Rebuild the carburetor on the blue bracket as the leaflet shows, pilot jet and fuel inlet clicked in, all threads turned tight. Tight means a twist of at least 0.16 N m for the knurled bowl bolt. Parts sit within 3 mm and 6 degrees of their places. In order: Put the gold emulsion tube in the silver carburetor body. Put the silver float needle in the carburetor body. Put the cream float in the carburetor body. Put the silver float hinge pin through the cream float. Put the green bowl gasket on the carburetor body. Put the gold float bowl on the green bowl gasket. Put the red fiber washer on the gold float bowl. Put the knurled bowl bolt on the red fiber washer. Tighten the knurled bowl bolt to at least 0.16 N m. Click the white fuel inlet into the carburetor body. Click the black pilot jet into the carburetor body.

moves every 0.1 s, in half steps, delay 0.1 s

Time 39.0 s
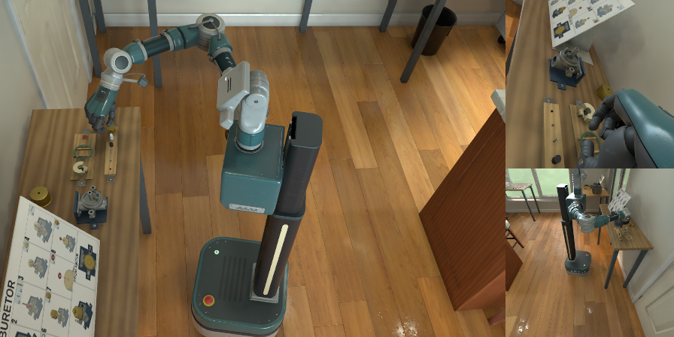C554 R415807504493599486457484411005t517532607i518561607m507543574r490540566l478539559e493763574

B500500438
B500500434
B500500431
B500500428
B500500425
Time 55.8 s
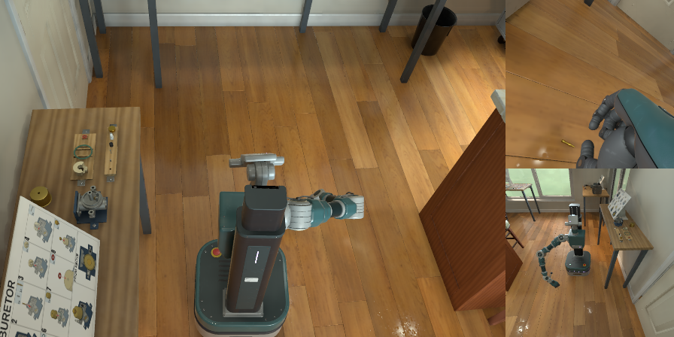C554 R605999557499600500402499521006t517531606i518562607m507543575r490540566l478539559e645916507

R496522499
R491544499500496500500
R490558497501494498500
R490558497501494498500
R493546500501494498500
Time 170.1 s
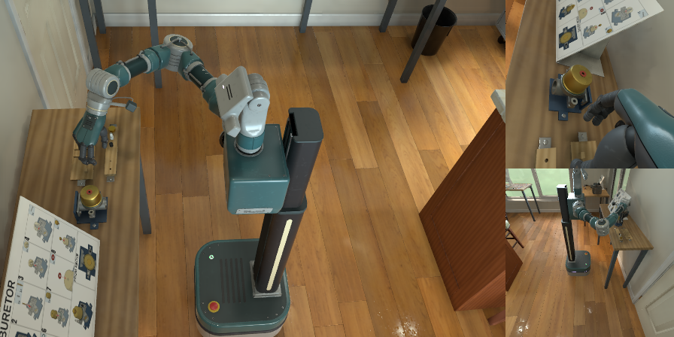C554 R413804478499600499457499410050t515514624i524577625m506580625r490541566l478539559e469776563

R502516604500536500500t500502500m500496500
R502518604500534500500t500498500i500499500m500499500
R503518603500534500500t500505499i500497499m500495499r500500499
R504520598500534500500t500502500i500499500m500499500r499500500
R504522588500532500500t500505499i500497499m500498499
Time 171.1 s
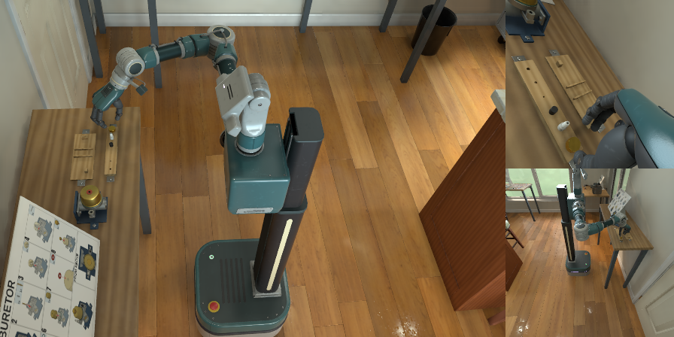C554 R414817520499600499420498441035t515522624i524572625m506572625r490540566l478539559e502777578

R504506498
hold
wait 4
R501502498500506500500
R501508498502510501500
R501520498502512501500
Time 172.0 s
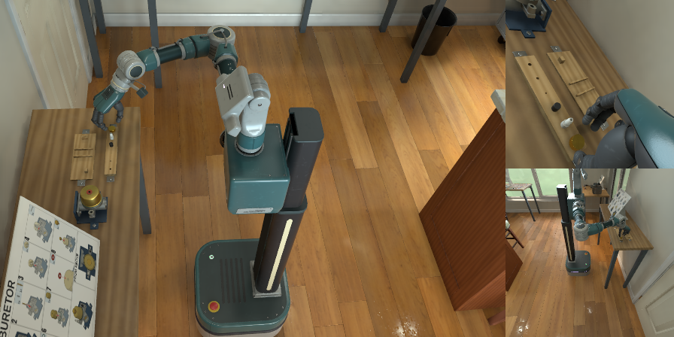C554 R414820520499600499419498442036t515521624i524573625m506572625r490540566l478539559e502777578

R501528498500512500500
R501528498
R501520498
hold
hold
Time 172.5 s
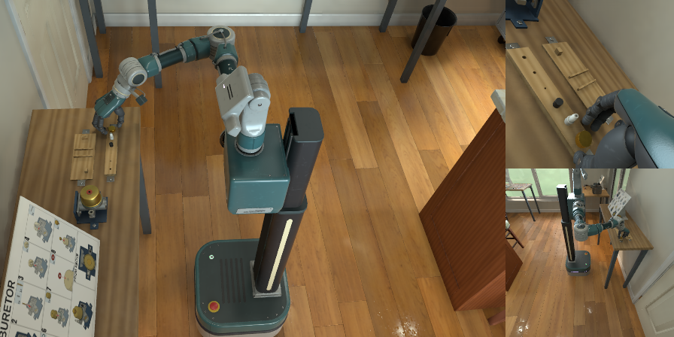C554 R414826520499600499415498448036t515521624i524573625m506572625r490540566l478539559e503777578

hold
Rt500504501i500497501m500496501
hold
Rt500504500i500496500m500495500
Rt500506500i500494500m500494500
Rt500506500i500494500m500494500
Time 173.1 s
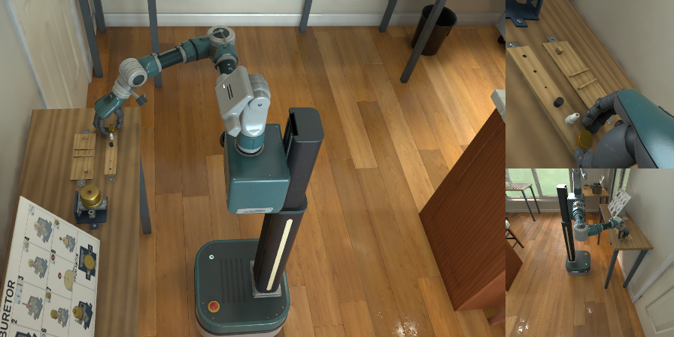C554 R414826520499600499415498448028t515525625i524569625m506567625r490540566l478539559e503777578

Ri500495500m500495500
Rt500505500i500494500m500494500
Rt500501500i500494500m500497500
Ri500496499m500500499
Rt500507498i499498499m500497498l501500500
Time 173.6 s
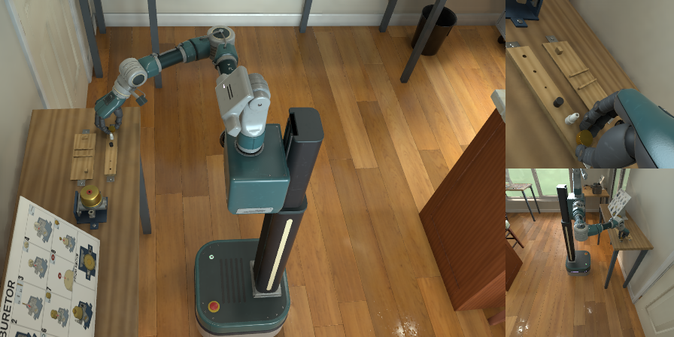C554 R414826520499600499415498448017t515530625i524562626m506561626r490540566l478539559e503777578

Rt501512497i499498499m500496498r500500497l501500498
hold
Ri499496498m500495498l501500497
Rr500500497
Rl501501498
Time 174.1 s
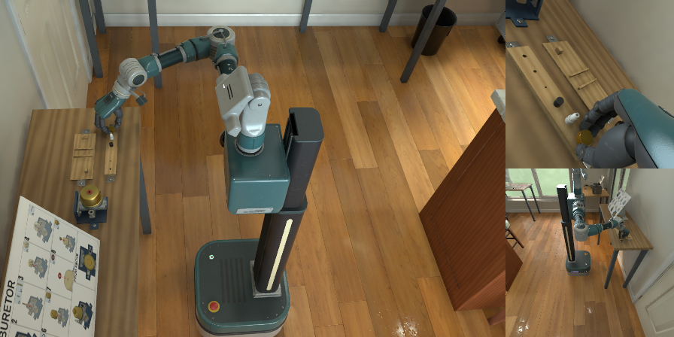C554 R414826520499600499415498448015t515531625i524562625m506561625r490540563l479539557e503777578

Rr500500497l500500498
hold
R502492497r500501497l500500498
R501480498
R501458491502498501500
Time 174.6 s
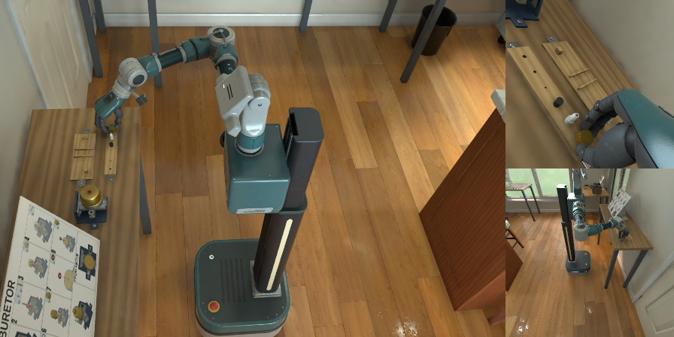C554 R414825520499600499415498448015t515531625i523562625m506561625r490541559l478540554e503777578

R502436484502494501500i500496499r500501498l500501498
R502432462500484500500
R501450440500472500500e455498490
R499470421500462500500e442500486
R500476414500460500500e438500481
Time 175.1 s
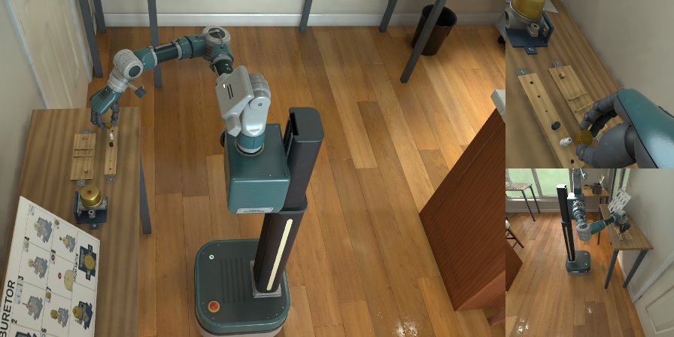C554 R414812512498600499423498436015t515531625i524562625m506561625r490542557l478541552e497777577

R501478415500460500500e434504475
R503476416500460500500r500501499l500501500e434502473
R503478416500460500500e433500470
R501478415500460500500i499495499
R501478415500460500500t501510497
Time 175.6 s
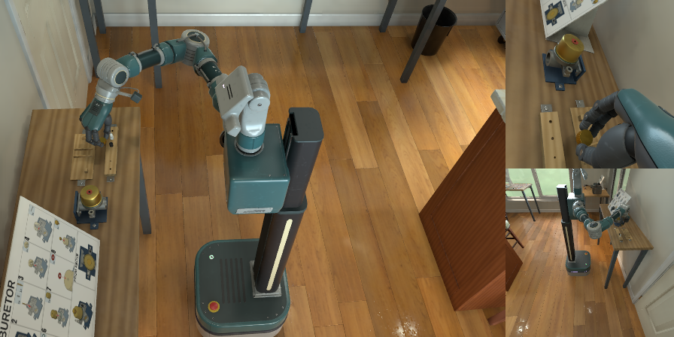C554 R413807490499600499450499413015t515531625i524562625m506561625r490543556l478542551e480777570

R501478415500460500500t501511497m500494498l501500499
R500478417499460502500
R500478417499460502500
R501478415500462500500
R501478415500462500500
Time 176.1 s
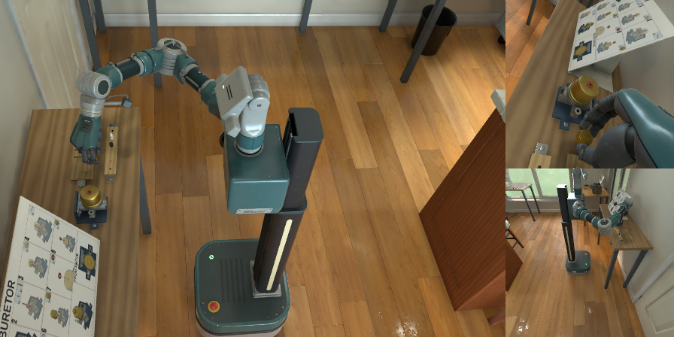C554 R413801467499600499487499401015t516531625i524562625m506561625r490543556l478542551e458777554

R501478415500460500500e439490430
R503482416499460502500
R502488421499464502500t500511497
R502496431500468500500t501512496i499494498m500493497
R501500447500476500500
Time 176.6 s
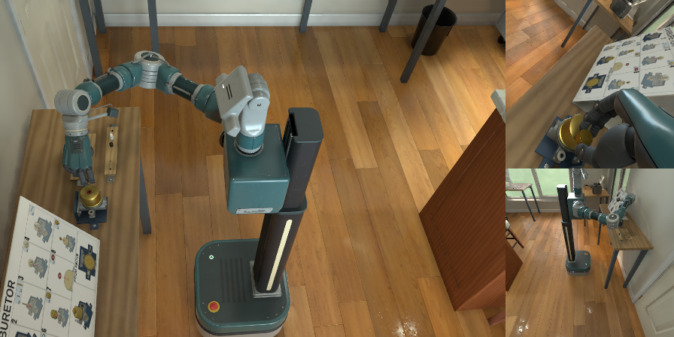C554 R412798449499600498517498401015t515531625i524562625m506561625r490543556l478542551e447776539

R502504462500484500500
R502508480500490500500
R503510490
R501508496
R501504498
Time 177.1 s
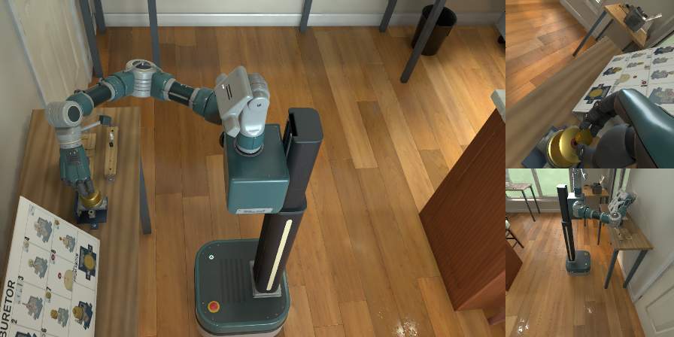C554 R412799442500600498528499404015t516531624i524562625m507561625r490543556l478542551e442777530

R503502500
hold
hold
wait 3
R500504500
R499508502
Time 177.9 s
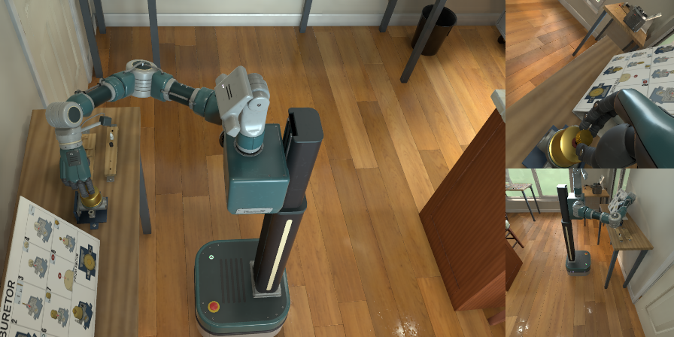C554 R412800442500600498528498404015t516531624i524562625m507561625r490543556l478542551e442777530

R500512503
R503510500
R504508498
hold
hold
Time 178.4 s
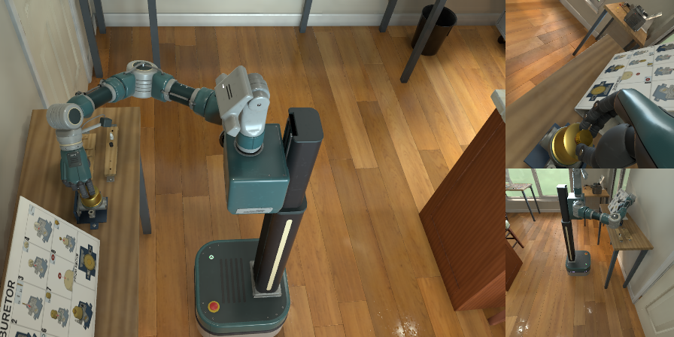C554 R412802443500600498528498404015t516531624i524561625m507560625r490543556l478542551e442778531

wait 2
R501502498500546500500t501515496e516486533
R502502501500590500500t501516495i498494498m499493497
R503500502500610500500m499494498
R503500500498606499500i498493498
R503502500498604499500t500514496i499492498
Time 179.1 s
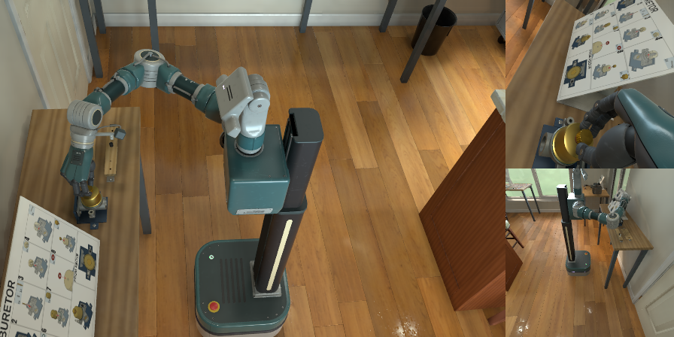C554 R412802443500600499462499407014t516532624i524562625m506560625r490543556l478542551e448772540

R503502500498602499500e497484493
R504502498500604497500
R504502498500610497500
R506502499501616498500
R506502499501618498500e464458409
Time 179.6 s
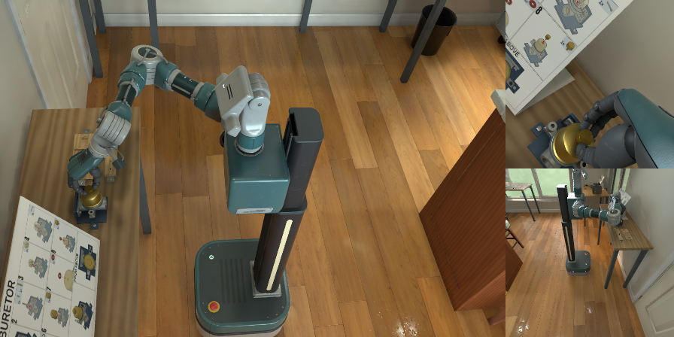C554 R412802443500600497406499466014t515532624i524562625m506560625r490543556l478542551e445768536

R507502497502618497500e470442400
R507502497502616497500e483414395
R507502497504596498500e497412410
R506500499503554500500
hold
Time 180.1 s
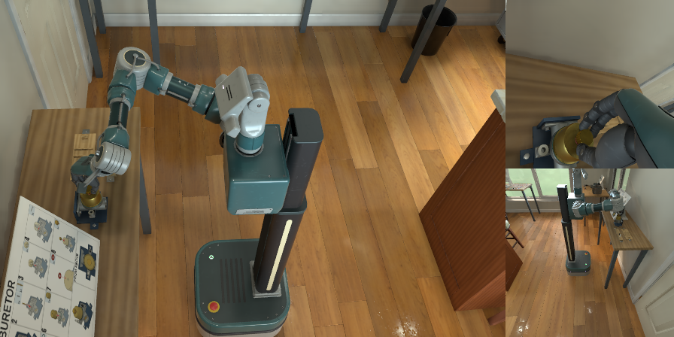C554 R413802443499600498417500556014t515532624i524562625m506560625r490543556l478542551e440750512

R504502501501502498500
hold
hold
R504504498t501508498i499496499m500496499e501494496
R502506497501492498500t500501500i500499500m500499500e506482499
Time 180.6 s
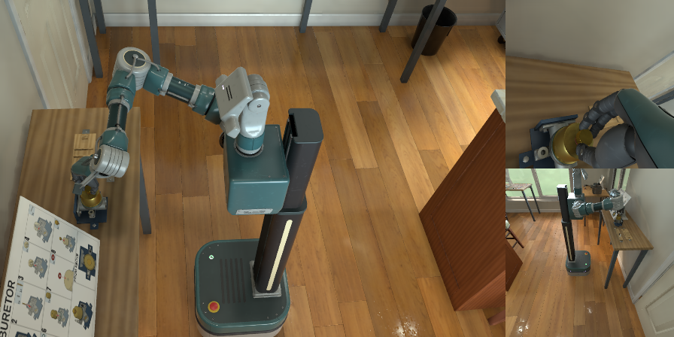C554 R413802443499600498418500557014t515532624i524562625m506560625r490543556l478542551e440750511

R502506497501456498500t500499500i500501500m500501500e515480535
R502506497501414498500t500499500i500502500m500502500
R503502500500390500500t500498500i500502500m500502500
R503500500499386502500t500497500i500502500m500503500
R503498500499384502500t500496500i500504500m500505500r500498502l500499501
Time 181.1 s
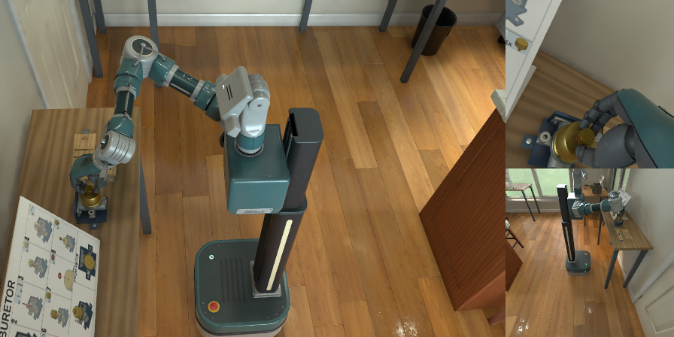C554 R413803443500600499400500502019t515529625i525565626m506563625r490543556l478542551e444749523

R502498497499386502500i499503500r500498506l500498505
R500498497498392503500t500499500r500500505l500499504
R500498497498400503500i499500500r500499503l501499506
R498498499499404502500r500500502e507536522
R500498497499404502500r500500502l501499504
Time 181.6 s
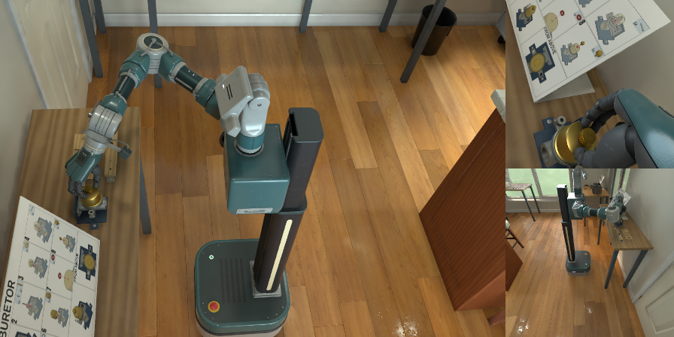C554 R413803443499600499446499416026t515526625i524568626m506567626r490540562l479539557e450762542

R500496497497402500500r500500502l500500502e480568483
R502498497497396500500r500500502
R501500498499388502500t500505500i500495500m500496500r500499503l500500501
R501498496500384503500t500506500i500494500m500495500
R502500494500384503500i500494500m500495500
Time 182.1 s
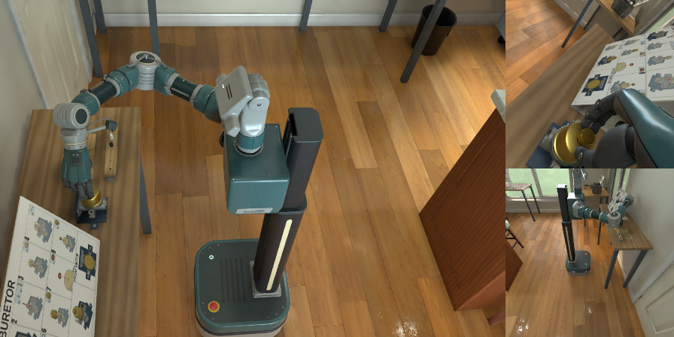C554 R412803443499600498525498403022t515529625i523565626m506566626r490540565l479539559e445773535

R503500495502386501500t500503499i500498499m500499499
R502500497502398501500t500508497i500496498m500498498r500501498l500500498
R502498497502438501500t500513496i499495498m500496498r500500497
R504498498502490501500t500513496i499494498l501500497e498492489
R503498500502550501500t499513496r500500497l501501497
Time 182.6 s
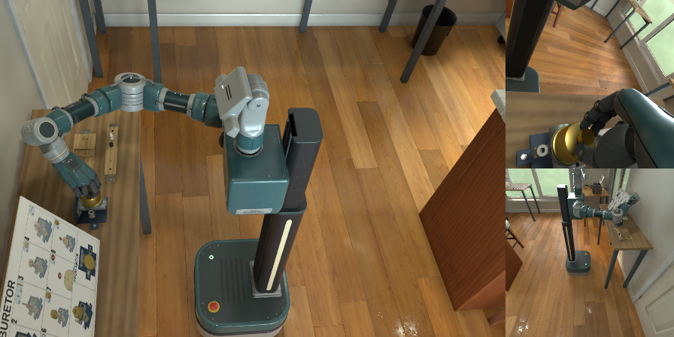C554 R412803443500600497584498446015t516531624i524562625m506561624r490540564l479539558e437776515

R503498500503592500500t500514496i499493498m500496499r500500497
R503498500501612498500t501510497i499495499m500497499r500500497l500500498e534498595
R503498500500614497500r500500497l500500498
R504498498498612499500t503511497l500500498e542478583
R504498498500610500500t503513496i499493498m500495498r500501497l500501498
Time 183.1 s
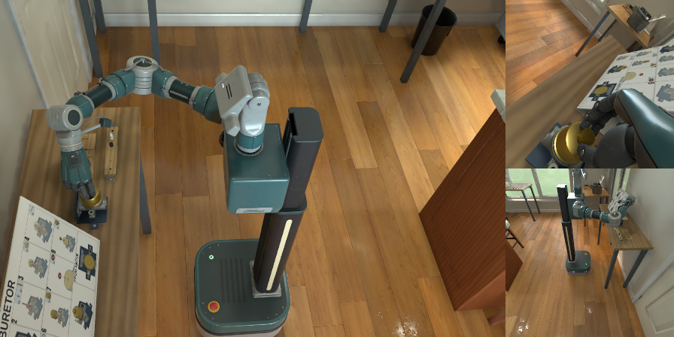C554 R412803443500600498520498402015t514532624i524562625m506562625r491540560l479540554e443775532

R504498498500604500500l500501498
R504498498500600500500t503514496m500494498l500501498
R504498498500596500500r499501499e512458511
R504498498500596500500e499470492
R504498498501598498500e484486471
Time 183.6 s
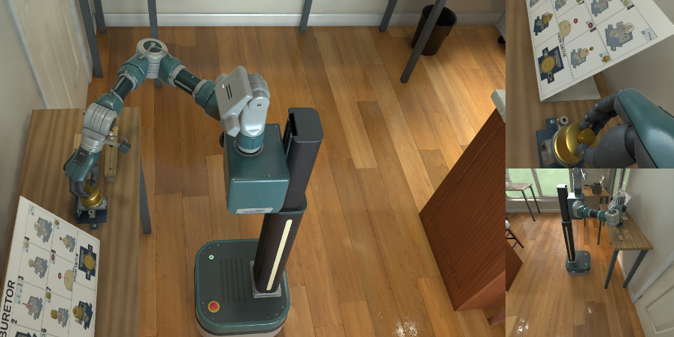C554 R413803443500600498431499428014t514533624i524562625m506562625r490541557l478541551e449765541

R504498498501606498500t504513496r500501499l500501499
R503498495501612498500
R503498495503616500500e466450410
R503498495503616500500t502508498i499495499m500496498e469446398
R503498495503616500500t500501500i500499500m500499500e483424392
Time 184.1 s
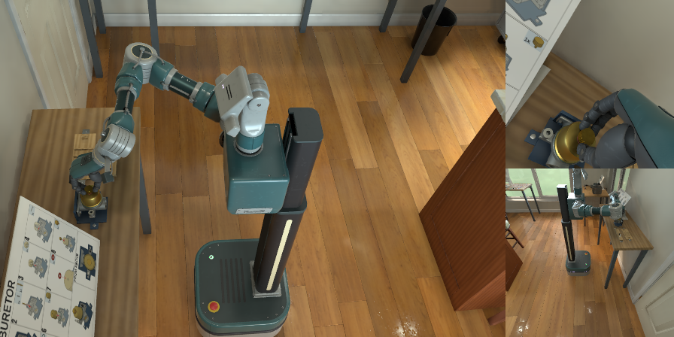C554 R413803443500600497401501515015t515532624i524562626m506562625r490542556l478542551e442756523

R504498498503582500500t500499500i500501500m500501500e504410417
R503498500503500502500t500498500i500502500m500501500e521434491
R502498501503426502500t501498500i500502500m500501500e523494565
R502498504502392501500t500497500i500502500m500501500
R500500500500388503500t500497500i500503500m500503500
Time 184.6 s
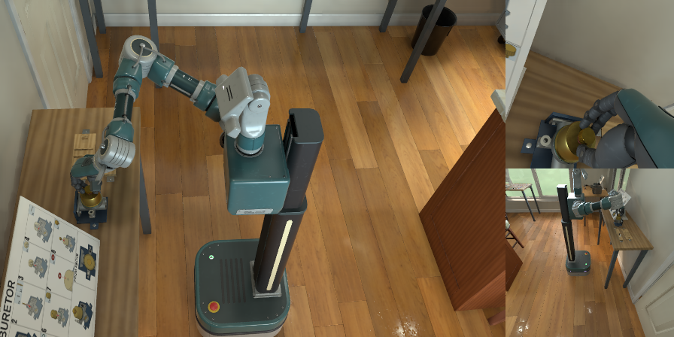C554 R413803443500600498401500515020t514530624i525565626m506564625r490542556l478542551e444745519

R501500498500388503500
R501498498500392503500m500501500r500499502l500499502e529542577
R498498499499398502500t501499500i499500500r500497503
R498498499499404502500t501499500r500499506l501498506
R498500499499408502500r500499504l500499503
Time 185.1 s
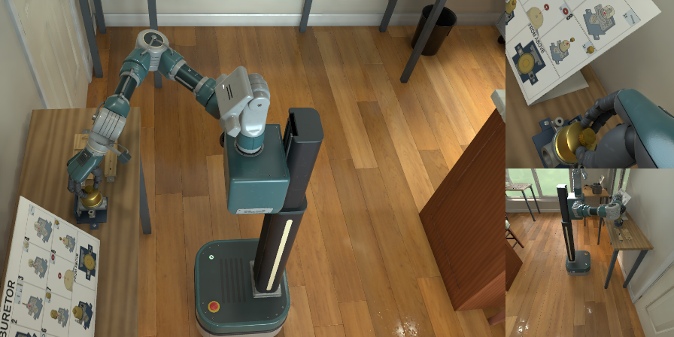C554 R413803443500600499429499429025t515527624i524568626m506567625r490540558l478541552e450756540

R500498497499410502500m500501500r500500503l501498504e490554503
R500498497499406502500r500500502l501498503e477580484
R500500497499398502500r500500502l501499503
R500502497500390500500t500503500i500495499m500496500r500500504l500500503
R501498496500386503500t500504500i500493499
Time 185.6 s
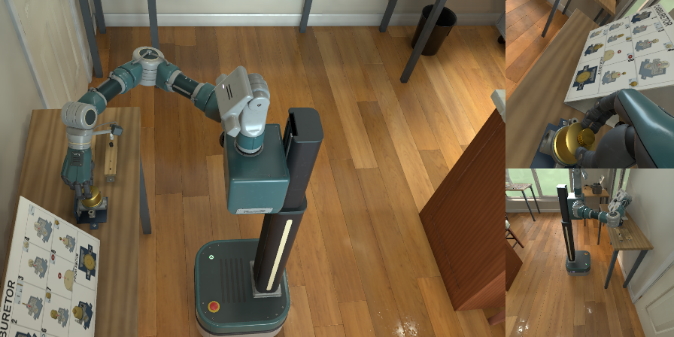C554 R412803443500600498505498400025t515527624i524567626m506567625r490540564l479539558e447771538

R503498495500384503500m500495500
R502500497500384503500t500504500i500501500m500496500
R502500497502398501500t500503499i500499499m500499499l500500499
R502500497502438501500t500508498i499496499m500498499r500501498l501501498
R504498498502490501500t501513496i499493498m500496498r500500497l501500497e498490489
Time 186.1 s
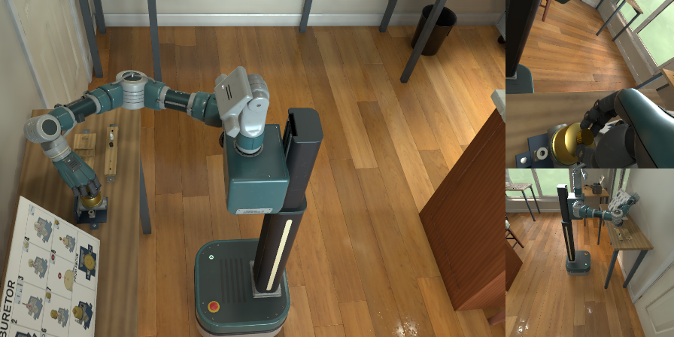C554 R412803442500600497585498447017t516530624i524563625m506562624r490540566l479539559e437776514

R504498501502550501500t500513496r500500497l501501497
R503498502503592500500m500496499r500500497
R503498502501610498500t501509497i499496499m500498499r500500497l501500498e535498596
R503498500501614498500t503510498i499495499m500497499r500500497l500500498
R503498500501614498500t504511497i499494499m500496498r500500497l500500498
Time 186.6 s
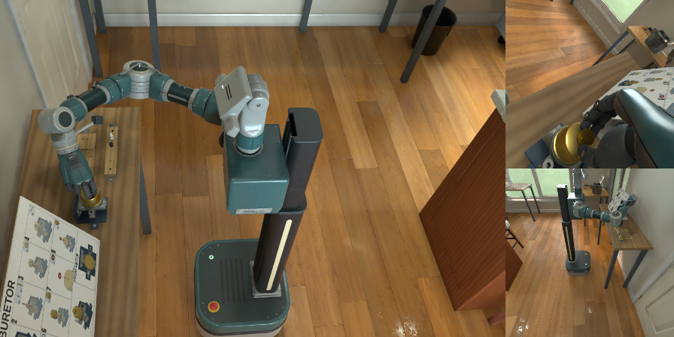C554 R412803443500600498540498408015t513532623i524562625m506561624r490540561l479540556e441776527

R504498498501610498500t504512497m500495498r500500497l500500498e539466567
R506498499500604500500i499493498l500501498
R506498499500600500500r500501498l500501498
R506500499500598500500
R505500496500596500500e495480489
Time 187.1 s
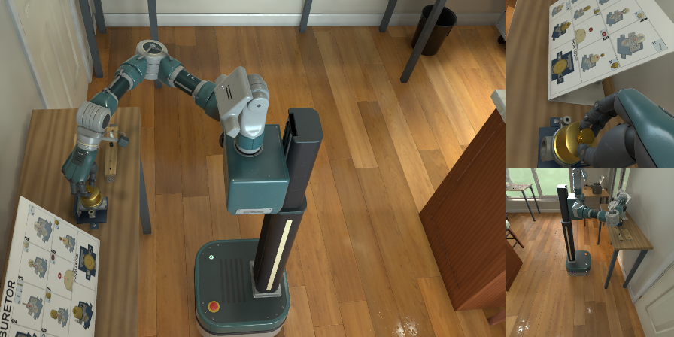C554 R412803443500600498451499413014t514532624i524562625m506561624r491541558l479541552e449767542

R505500496500598500500t504512497r499501499l500501499e482490470
R505500496500606500500
R505498496501614498500
R505498496501616498500r500501499e467450408
R503500495503616500500t503507498i499495499m500497499e469446398
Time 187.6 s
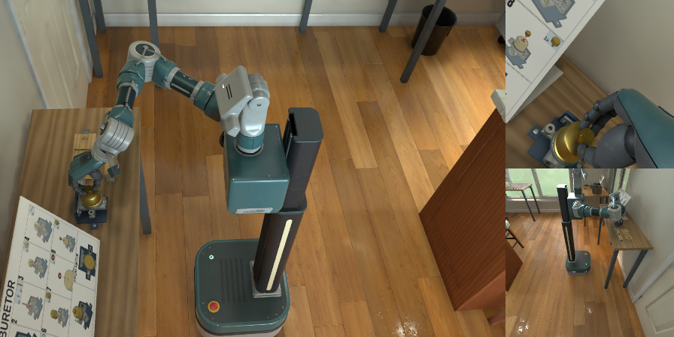C554 R413803443501600497401500485014t514533624i524562625m506561624r490542557l478542551e445762533

R505500493503614500500t500501500i500499500m500499500r500500501e483426392
R503500495503598500500t500499500i500501500m500501500r500499501e498420403
R502498497503558502500t500498500i500501500m500501500
R503498500502522501500t501498500i500502500m500501500
Rt500497500i500502500m500501500
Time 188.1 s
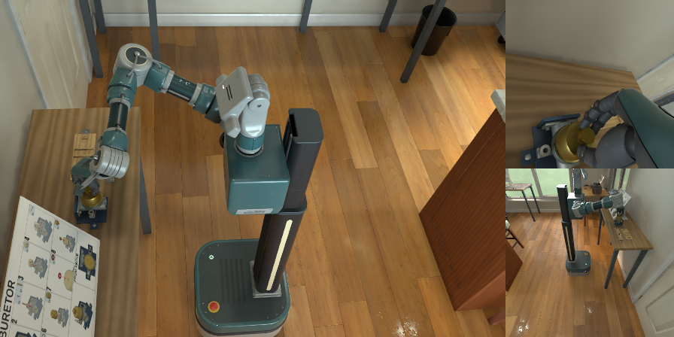C554 R413803442499600498417501556018t514531624i525564626m506564625r490541557l478542551e441746511

Rt500497500i500503499m500502499
hold
Rt501498500i499501500m500501500r500500503l500498504
R501500498502484501500m500501501r500499504l500499503
R501500498502444501500l501497504e513500548
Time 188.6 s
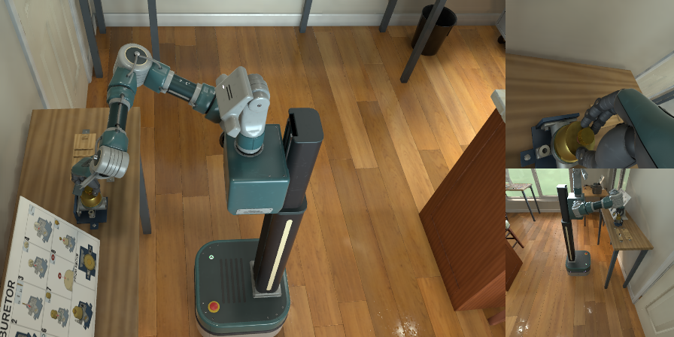C554 R413803442500600498417501556024t514527624i524567625m506566624r490541559l478540553e441746511

R502498501502406501500r500499505l501499504
R502498501500388503500m500501500r500500504l501499504
R502498501499386502500e529536604
R501500498499386502500r500500502l500500502
R501498498499390502500
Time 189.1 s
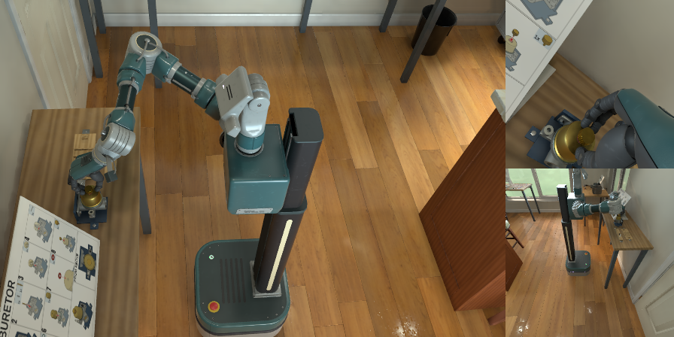C554 R413803443500600499403500477025t515527624i524567625m506567625r490540565l479539558e446750529

R501500498498398503500r500500501e524540559
R498498499498406503500
R500496497499408502500
R500498497499408502500e489560502
R500498497497406500500e475584483
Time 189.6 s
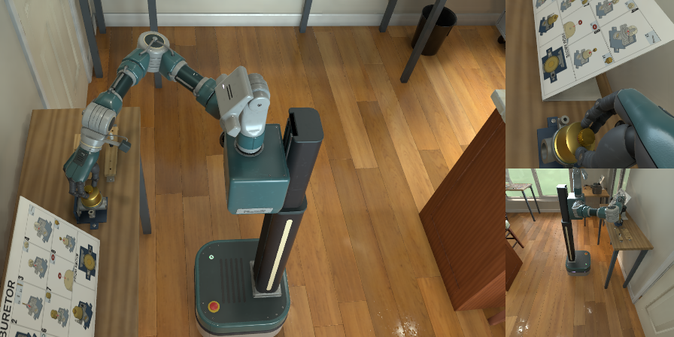C554 R413803443500600499455499411025t515527624i524567625m506568625r490540566l479539559e450759542

R501500498499398502500
R502500497499388502500t500503500i500496500m500497500
R501498496500384503500t500504500i500495500m500496500
R501500496500384503500t500504500i500494500m500496500
R502500497500386503500t500504500m500496500
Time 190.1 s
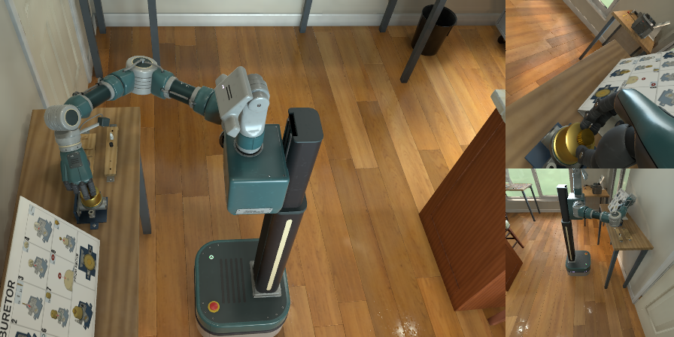C554 R412803443499600498544499410019t515530624i524564626m506565625r490540566l479539559e442774531

R504500498502398501500t501503499i500497499m500499499
R502498497502438501500t501508497i499496498m500498498r500500497l500501498e484492440
R502498497502490501500t501513496i499494498m500496498l501500497
R503498500502550501500t499513496r500500497l501500497
R503498500503592500500i499493498r500500497l501501498e526502582
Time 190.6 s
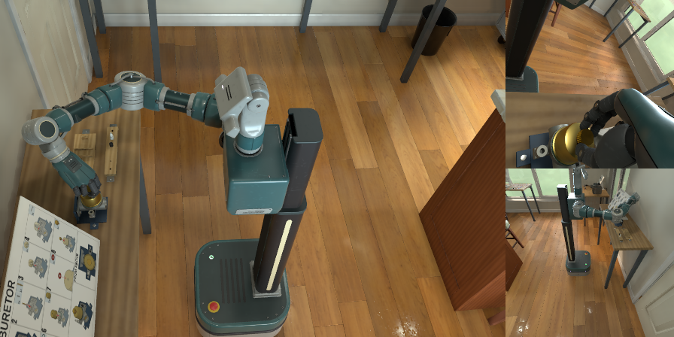C554 R412803442500600497582498443016t516531624i524562625m506561624r490540563l479539557e437775515

R503498500501612498500r500500497l501500498
R503498500501614498500m500496499r500500497l500500498e540486592
R503498500501612498500t503512497r500500497l500500498
R503498500500610500500l500500498
R504498498498604499500m500495498r500501498l500501498
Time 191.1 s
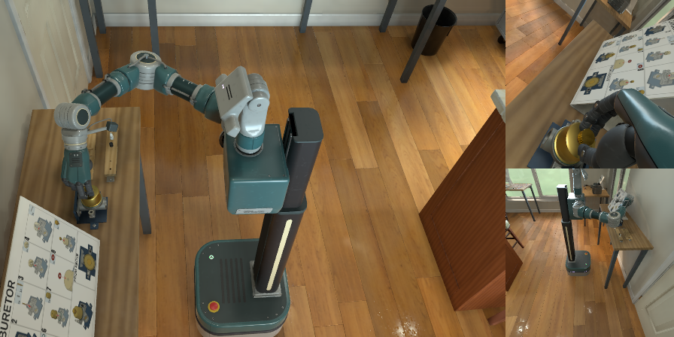C554 R412803443500600499501499400015t513532624i524561625m506562624r490540559l479540554e445773535

R504498498500598500500r500501498l500501498e522460531
R504500498500596500500
R504500498500596500500e499472492
R504500498500598500500t504512497r499501499l500501499e484488471
R504500498501606498500
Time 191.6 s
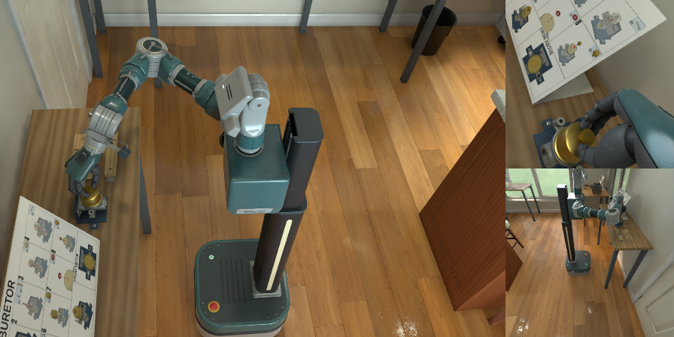C554 R413803443500600497425498434015t514532624i524562625m506562624r490541557l479541552e449765541

R504498498501612498500
R503498495503616500500i498492498r500502499e465450407
R503500495504616498500t502507498i499495499m500496499r500501500e469444398
R503500495504614498500t500501500i500499500m500499500r500499500e484422391
R504500498503582500500t500499500i500501500m500501500e504410417
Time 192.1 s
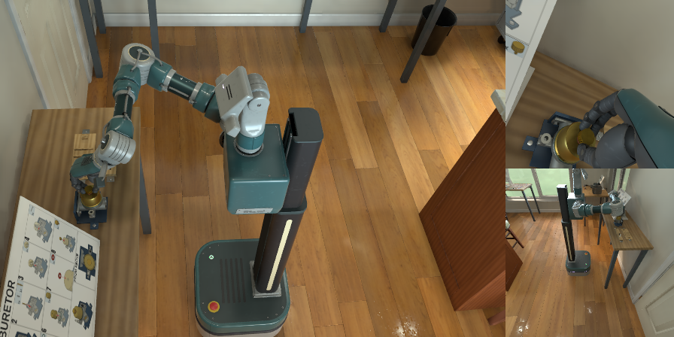C554 R413803443500600497403501525015t514532624i524562626m506562624r490542556l478542551e442756523

R503498500503500502500t500498500i500502500m500501500r500499500e521436491
R502500501503426502500t501498500i500502500m500501500e522494562
R502500504502392501500t500497500i500503500m500501500
R502498501502388501500m500502500
R500498500500388503500t500498500
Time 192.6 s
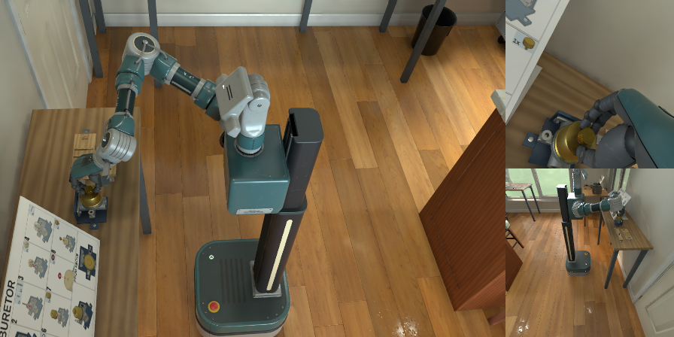C554 R413803443500600498400500496021t514529624i524566626m506565625r490541556l478542551e445747525

R500498497500390503500r500500502l500499501
R498498499499398502500t501499500r500499506l500499504e523540558
R498498499499406502500t501499500r500500504l500499503
R498498499499408502500r500500503l501499505
R500500497499408502500m500501500r500500502l500500503e489558502
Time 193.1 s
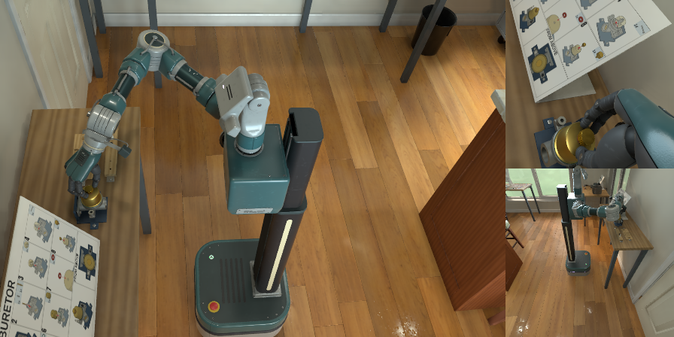C554 R413803443500600499441499419024t515527624i524567626m506567625r490541561l478540554e451758541

R500500497499406502500t500499500l500500503e475582483
R501500498499398502500r500500502l500500502
R502500497499390502500t500503500i499494499m500497500r500500504l501499503
R501498496500386503500t500504500m500496500l501499502
R503500495500384503500i500495500
